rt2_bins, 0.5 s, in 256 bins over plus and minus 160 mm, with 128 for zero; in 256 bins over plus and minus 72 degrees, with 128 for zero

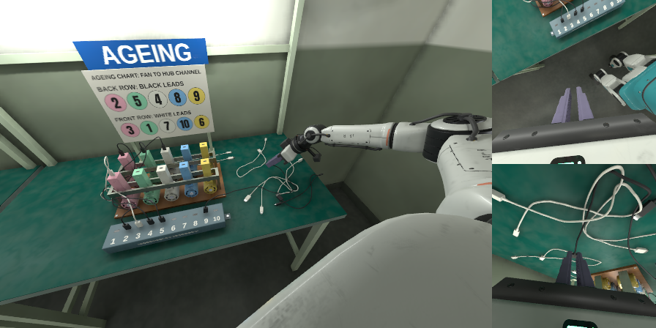R 567 -434 59, 53 24 -81, -41 91 0, 11. L 329 292 340, 0 0 -100, -56 -83 0, 14. Base. Head -31 42. Camera 141 -43 566, 63 -39 -67, -52 -85 0

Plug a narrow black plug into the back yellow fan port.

0 159 181 166 114 156 184 255 128 128 128 128 128 128 226 128 128 128 128 128
